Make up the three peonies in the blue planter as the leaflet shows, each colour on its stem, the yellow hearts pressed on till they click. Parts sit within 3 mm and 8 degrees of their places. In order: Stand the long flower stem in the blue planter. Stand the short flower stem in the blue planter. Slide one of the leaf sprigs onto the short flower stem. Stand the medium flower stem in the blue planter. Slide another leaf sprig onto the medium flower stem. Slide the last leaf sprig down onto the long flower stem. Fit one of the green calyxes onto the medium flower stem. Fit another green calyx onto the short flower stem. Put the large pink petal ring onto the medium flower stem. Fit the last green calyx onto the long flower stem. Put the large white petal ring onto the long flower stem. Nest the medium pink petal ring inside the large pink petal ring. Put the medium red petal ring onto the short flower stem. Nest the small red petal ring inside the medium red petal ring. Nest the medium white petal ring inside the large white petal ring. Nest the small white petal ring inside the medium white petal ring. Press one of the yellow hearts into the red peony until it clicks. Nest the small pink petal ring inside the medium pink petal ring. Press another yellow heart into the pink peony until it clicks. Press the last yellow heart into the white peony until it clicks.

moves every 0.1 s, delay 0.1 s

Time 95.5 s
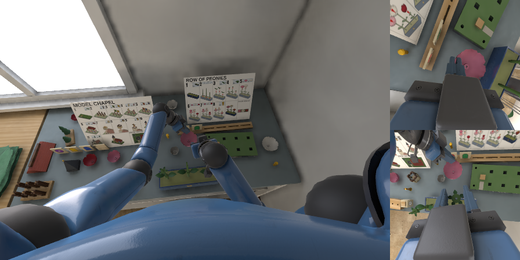C561 R502663326478582553594503534039e561651242 L491707364550586500532481407004e451640286

R470469505501485499500
R479478503501489499500
R487486502500493500500
R495493501500496500500
hold
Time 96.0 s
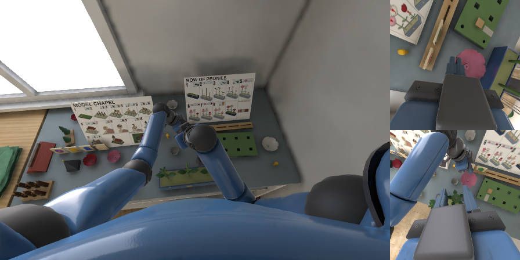C561 R487648328467582547582500557039e548652257 L491707364551586500532481407004e452640286

hold
hold
B499500500
B490500500
B476500500
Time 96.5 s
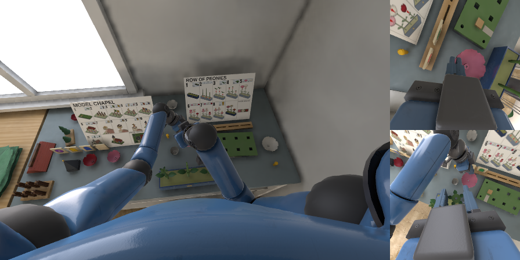C561 R487648328467582547582500558039e548652257 L491707364551586500532481407004e451640286

R500498496 B462499500
B456499500
B458499500
L501498497500500500500 B470500500
L500502504 B486500500
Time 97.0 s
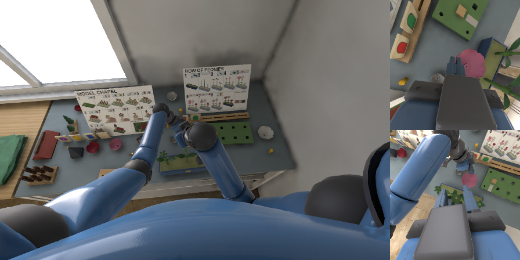C561 R486647330467581548582500558039e547652262 L490706366550586501532482407004e451640292

hold
hold
hold
hold
hold
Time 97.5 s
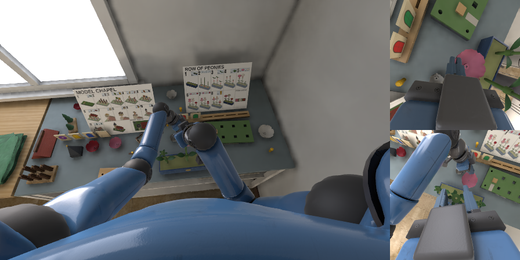C562 R487648328467582546582500558039e548651254 L491708363551586499532480407004e452640284

hold
hold
hold
hold
R501509505 B500500500
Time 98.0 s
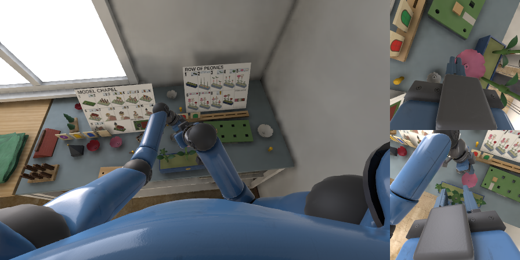C561 R487647329467582547582500558039e548652257 L491707364551586500532481407004e451640287

R503515504500499500500
R503515501
R503511500
R502507502
hold
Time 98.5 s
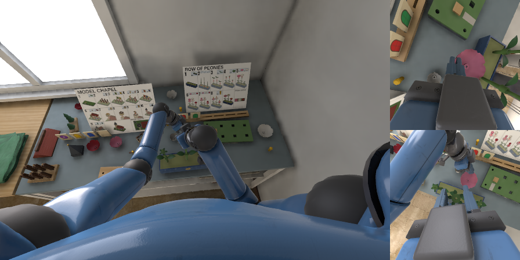C561 R488654331466582547581500558039e550652255 L491707365551586500532481407004e451640288

hold
hold
R499506497
R499513494
R500514496
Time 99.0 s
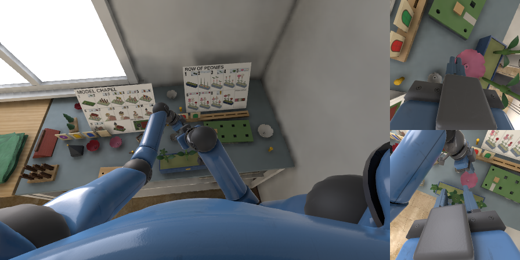C561 R488657330467582546581500558039e551652253 L491707364551586500532481407004e452640287

R500511499
R500510500
R500508500
R500504500
hold
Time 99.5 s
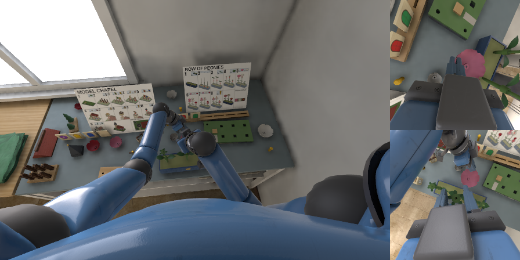C561 R487662330467582546581500558039e554652250 L491707364551586500532481407004e452640287

hold
R500506500 L499489502501500500500
R500513500 L497478506502500501500
R500515500 L493466512504499502500
R500514500 L488457517506498502500
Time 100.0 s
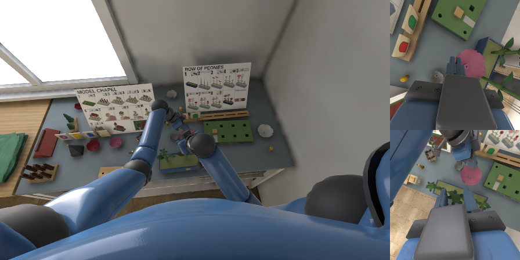C561 R487666330466582547581500558039e555652249 L490701366550587502533483407004e451640286

R500511499 L480452519507496503500
R500508499500500500513 L474451518508494504500
R500504500 L468453515509491504500
L463455511509489503500
R500500499 L459458505508486503500
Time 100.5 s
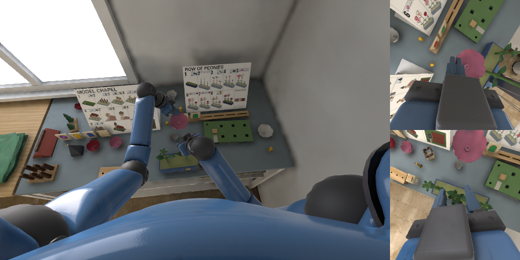C561 R487671330466582547581500558052e557652247 L476674375543588521544500410004e448641286

L455462499507483503500
L453467489506481501500
L454472480505479499500
L459480470503477497500
R500498500 L466488461501476495500
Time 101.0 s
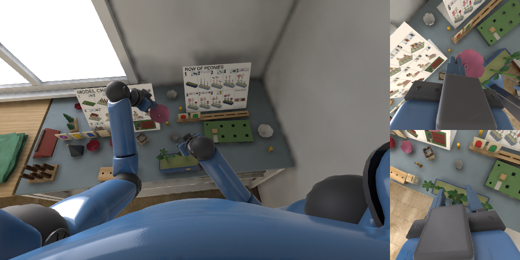C561 R487671330466582546581500559052e557652247 L451655370529585544573510432004e442645277

R500489500 L478496453499476492500
R501479500500500500470 L491503448496478490500
R504471500 L504508446494482488500
R509469502500502500500 L515512447492485487500
R522477505498506500500 L519513455491490489500
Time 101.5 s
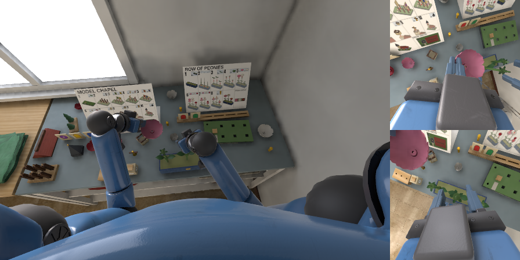C561 R489661330466582547581500558050e555652250 L445655343525583550594493466004e444652252

R534487509497509500500 L519512465492494491500
R546500515497512500500 L515511477495497494500
R554511519497515500500 L510509487497499496500
R555519521496516501500 L505504494498499498500
R554524521496516501500
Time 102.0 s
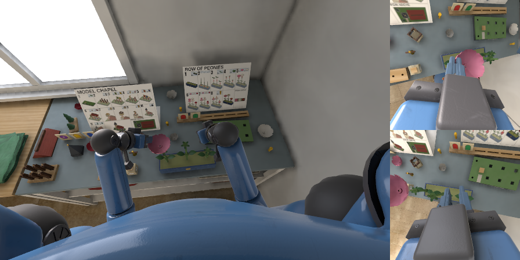C561 R511659337476584548592504540022e555652249 L452661329531584544595478476004e447652236

R552527521497516501500
R551529521497516501500
R550530520498516501500
R550531520498516502500 L500500500
R551532519498515502500
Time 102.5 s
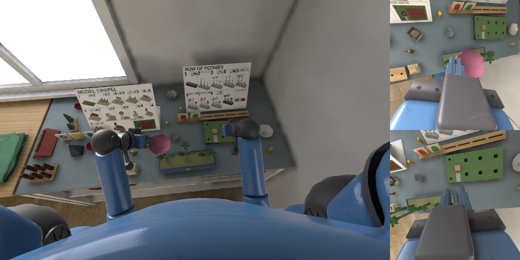C561 R540674349487587548599509511022e554652246 L453661329531584544595478477004e447652235

R550532519499515502500
R550532518500514502500
R551531517500514502500
R552530516500514502500
R552529516501513502500
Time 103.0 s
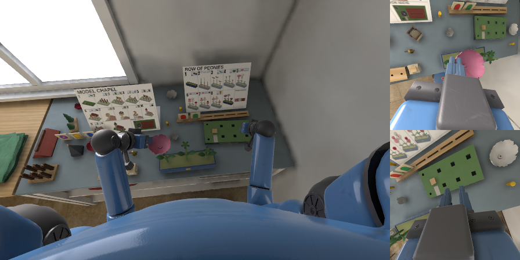C561 R568692359495587549598514484022e553652252 L453661329531584544595478477004e447652235

R553528515501513502500
R554527514501513502500
R554526513501513502500
R555524513501512501500
R556521512502512501500
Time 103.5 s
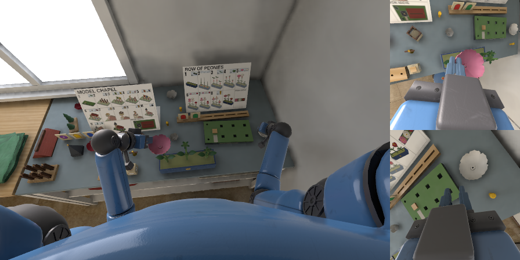C561 R597707366503586550590520462022e559651264 L453661329531584544595478477004e447652235

R555519511502511501500
R548516510502510500500
R540513509502508499500
R527510506501505499500
R515507504501503500500
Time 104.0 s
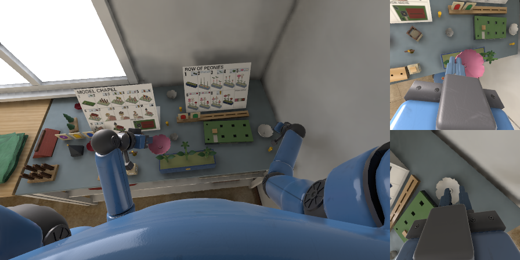C561 R623716372511585552582523447022e571646277 L453661329531584544595478477004e447652235

R506504502500502500500
hold
hold
hold
R498508500 L500507500
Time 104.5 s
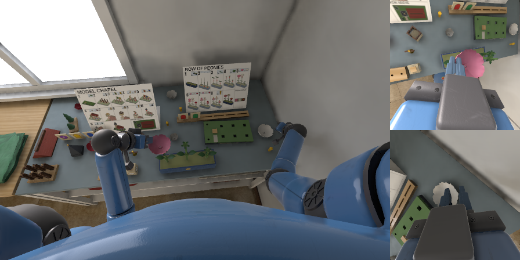C561 R626717373512585552581523445022e574645280 L453661329531584544595478477004e447652235

R497517500 L501515501
R496521500 L501516501
R495521501 L500514500
R495517501 L499512500
R497511501500500499478 L499509500
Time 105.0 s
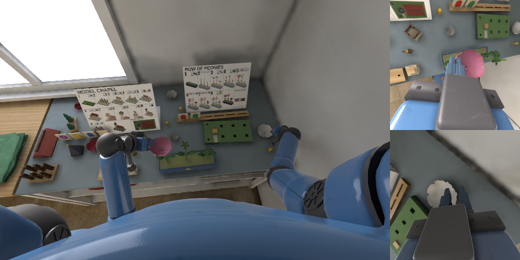C561 R624727373512585552581523445022e575644283 L453668329531584544595478477004e448652232

R498506500 L500507499
L500506499
L500504499
L500501500
hold
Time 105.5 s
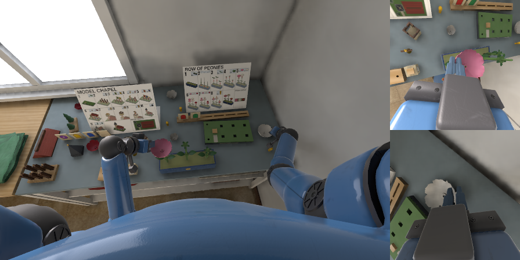C561 R623729373512584552581522445005e576643284 L453671329531584544595478477004e448651230

hold
hold
R500500500
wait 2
R500490500 L500505500
R498480500 L500511500
R488475496500498501500 L500511499
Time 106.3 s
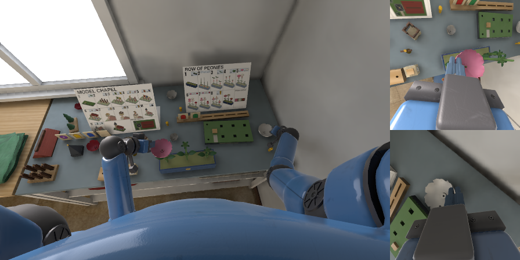C561 R623726373512584552581522445004e575644283 L453673329531584544595478477004e448651230

R476474492500496502500 L500509499500500500512
R461473488499493502500 L500505499
R450472484498491502500
R445471481498490502500
R444470481499489502500
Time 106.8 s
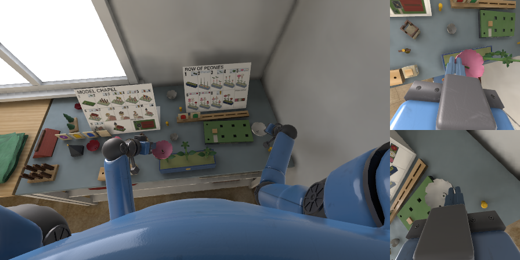C561 R604711367504586551586523454004e564650270 L453676329531584544595478477012e448651228

R445469481499489501500
R447469481498489501500
R447468480498488501500
R447466480498487501500 L499498500
R448465481499487501500 L497491501
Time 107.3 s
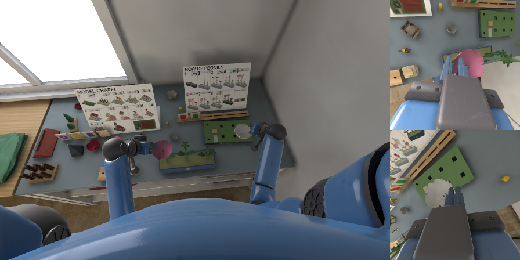C561 R574694356493587548593523472004e554652254 L453676329531585544595478477016e448651228

R449465481499487501500 L495485502500500500540
R448464482499486501500 L490485504500500499540
R448464483500485500500 L484490508500499499540
R448464483500484500500 L474501515501497499540
R447464484500484500500 L464511522501495499540
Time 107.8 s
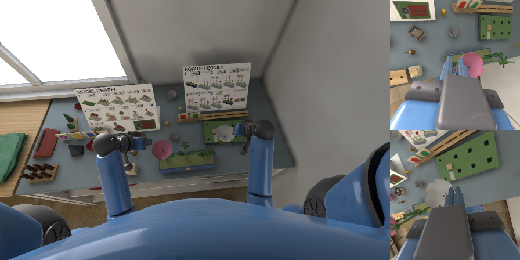C561 R546674346482588544598522497004e553652246 L447670332531584545595477478022e448652233

R446465485501484501500 L457518524502495499540
R445466486502484501500 L453523525502495500540
R444467487502484501500 L452526523503495501533
R444469488502484501500 L452527521503494502500
R449474489503485502500 L453528519503494503500
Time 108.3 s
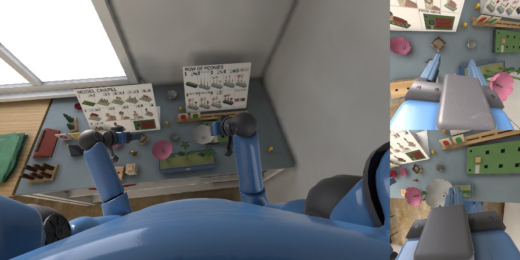C561 R517655337470587540594521526004e553652251 L422682345527582551596477486075e444652245

R457480490502487502500 L453529518503495504500
R469487493501491502500 L453531517503496505500
R480494496501494502500 L453532516503496506500
R490498499 L455534515502497508500
L458534513501498509500
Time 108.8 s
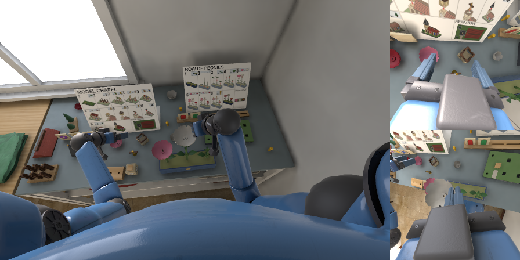C561 R500647333461584537588522542004e549652259 L396699354517581557599485493089e435650256

L465531512500499510500
R500500500 L473527510500500509500
L483520506500500507500
L491513503500500505500
L497506502
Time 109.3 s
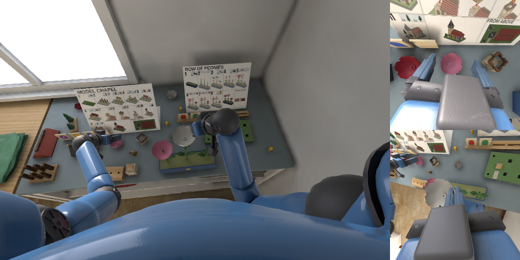C561 R499647334460584537588523543004e549652259 L381714359505582557600499493089e427647265

L500501501
hold
hold
R500507500 L500510500
R500514500 L500520500
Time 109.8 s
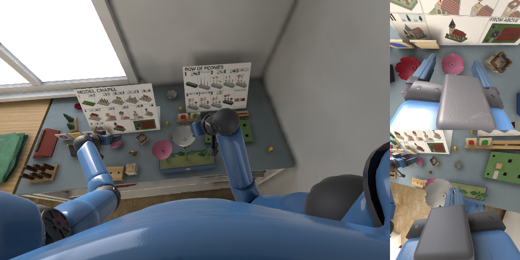C561 R499648334460584537588523543004e549652259 L380715360504582557600500493089e426647266

R500516500 L500524499
R500515500 L500523499
R500512500 L500518500
R500509500 L500514500500500500460
R500507500 L500507500500500500460
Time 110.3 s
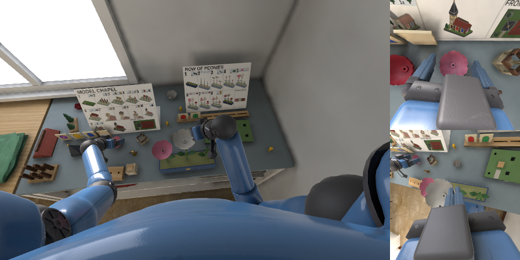C561 R499656334460584537588523543004e552652254 L380727360504582557600500493089e423645270

R500506500 L500502499500500500460
L501500499500500500460
R500501500 L501500500500500500490
L500500500500500500490
L500500500500500500490
hold
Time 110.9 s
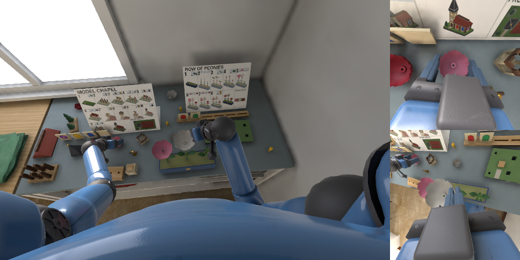C561 R499658334460584537588523543004e552652253 L380728360504582557600500493070e423644271

hold
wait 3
R500505500 L500491500
R500511499 L501483500
R501511499 L507480500499503500500
R501508499500500500512 L515479500498507499500
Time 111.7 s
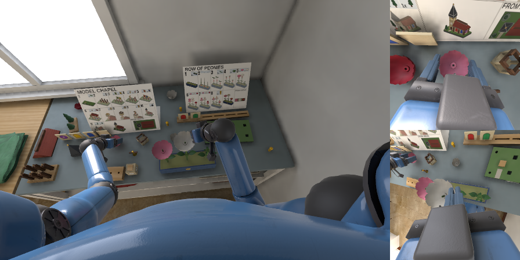C561 R499661334461584536588523543004e553652251 L381724360504582557600500492070e424645269

R500505500 L528474500497514498500
L540468501496519496500
L546465499496521493500
L549462499497522490500
L549460499498521487500
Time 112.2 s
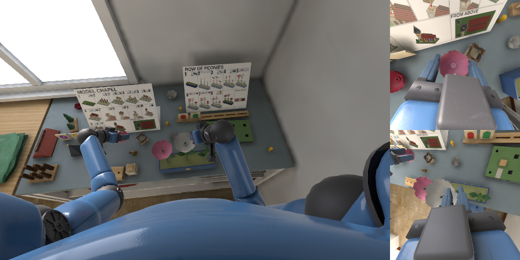C561 R499663334461584536588523543016e554652250 L400707360526584547593492463070e429647266

L546459499499520485500
L539463499501517486500
R501498500 L532469499501514488500
R502492501 L523478500501510490500
R503486502500500500540 L514486501501506493500
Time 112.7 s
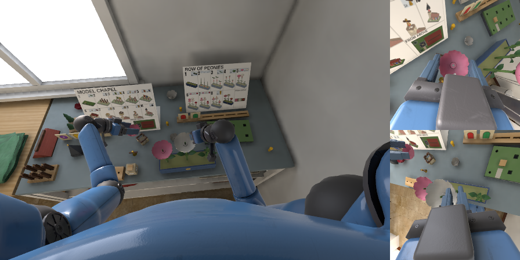C561 R499662334461584536588523543016e554652250 L422688359558574534573472437070e429646270

R499486503501498499540 L507493500
R492490503502495499540 L502498500500501499500
R479494506503490499540
R466498510504484498540
R455501513505480498540
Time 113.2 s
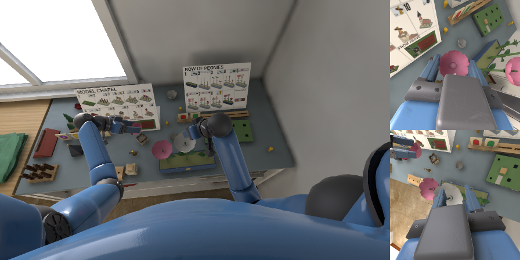C561 R493657337458584535582519553054e550652257 L424686359562572532569470434070e428645272

R447504514507478498533
R446508511508477498500
R449512508508477498500
R459515504507481497500
R470516501507485498500
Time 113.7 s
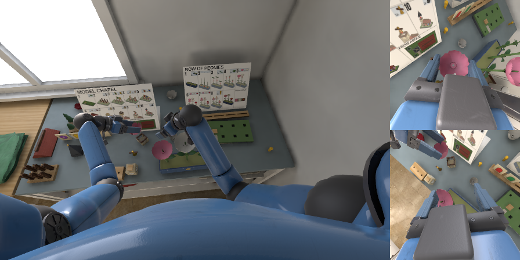C561 R466661343449582526554507584089e540649269 L424686359562572532569470434070e428645271

R482514500505490499500
R491512499503494499500
hold
R500502500
R501500500500500500500
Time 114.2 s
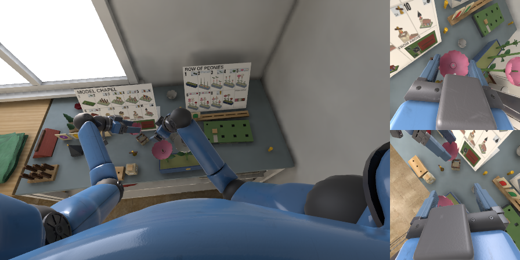C561 R458667343448582524542500591089e536648271 L424686359562571532569470434070e428645271

hold
R500500500
B501505500
B503514500
B506524500
B508533500
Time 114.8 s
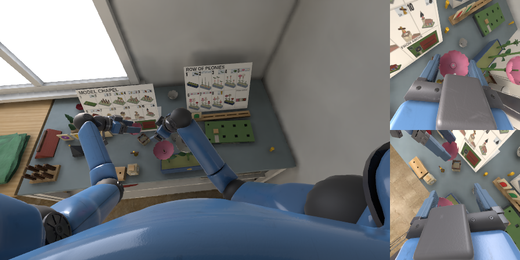C561 R457667343447582524542500591089e536648271 L423685359562572532569470434070e427645272

B510541500
B512548500
B514554500
B514558500
B515561500
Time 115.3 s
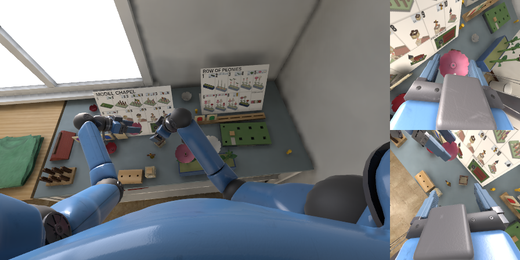C561 R458667343448582524542500591089e540648271 L424686359562572532569470434070e431645271

B516562499
B516562499
B515561500
B514557500
B513552500
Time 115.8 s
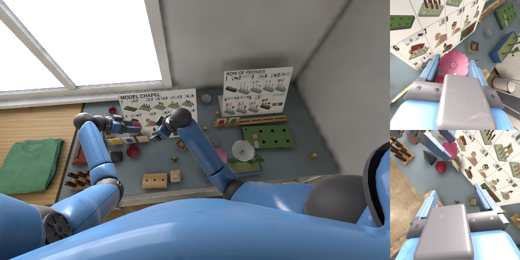C561 R458667343448582524542500591089e540648271 L424686359562571532569469434070e432645271

B511546500
B509539500
B507530500
B505521500
B503512500
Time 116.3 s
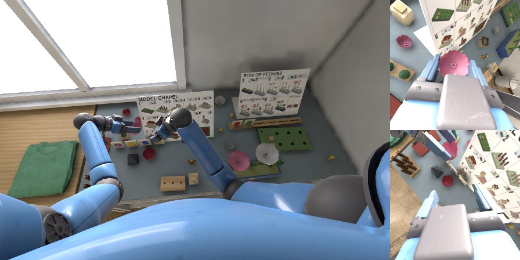C561 R459667343448582524542500591089e539648271 L425686359563571532568469434070e431645271

hold
hold
R503499499
hold
hold
